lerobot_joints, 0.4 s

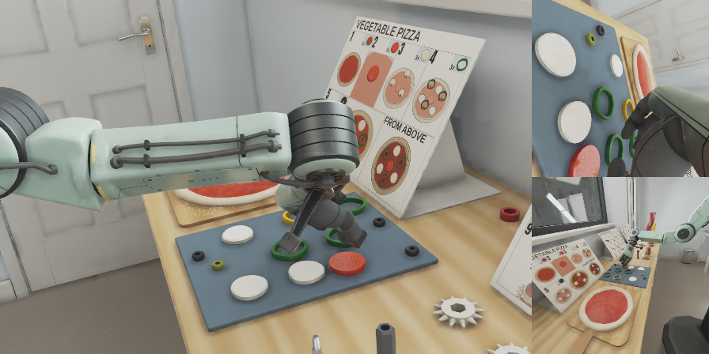R joints 43 26 65 49 -91 -139, 608 -268 904, 57 -6 -82, 9 100 0, 17, tips 22 31 129, 23 82 130, 8 53 89, -13 48 79. Torso joints 775. Base. Camera 103 -758 1299, 57 72 -39, 74 -66 -12
{"j1.pos": 43.3, "j2.pos": 25.8, "j3.pos": 64.6, "j4.pos": 48.8, "j5.pos": -90.7, "j6.pos": -139.5, "grip.pos": 15, "thumb_x.pos": 22.4, "thumb_y.pos": 31.1, "thumb_z.pos": 128.5, "index_x.pos": 23.2, "index_y.pos": 82.4, "index_z.pos": 129.9, "middle_x.pos": 7.9, "middle_y.pos": 52.9, "middle_z.pos": 89.1, "ring_x.pos": -13.2, "ring_y.pos": 48.5, "ring_z.pos": 79.3, "t1.pos": 775.1, "forward.pos": 0.0, "left.pos": 0.0, "turn_left.pos": 0.0}

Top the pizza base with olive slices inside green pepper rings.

{"j1.pos": 44.1, "j2.pos": 26.5, "j3.pos": 63.6, "j4.pos": 48.7, "j5.pos": -91.1, "j6.pos": -140.2, "grip.pos": 23, "thumb_x.pos": 22.3, "thumb_y.pos": 23.6, "thumb_z.pos": 128.3, "index_x.pos": 22.2, "index_y.pos": 88.9, "index_z.pos": 129.9, "middle_x.pos": 7.9, "middle_y.pos": 52.9, "middle_z.pos": 90.2, "ring_x.pos": -13.2, "ring_y.pos": 48.5, "ring_z.pos": 80.3, "t1.pos": 775.1, "forward.pos": 0.0, "left.pos": 0.0, "turn_left.pos": 0.0}
